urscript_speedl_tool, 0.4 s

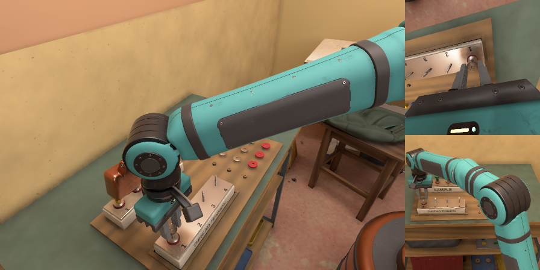R -87 461 300, 0 100 0, -55 0 -83, 25. Camera 1279, -3 59 81, 100 4 0

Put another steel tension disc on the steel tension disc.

speedl(in_tool([-0.001, 0.001, 0.026, 0.00, 0.00, 0.00]), a=5)
rq_move(255)
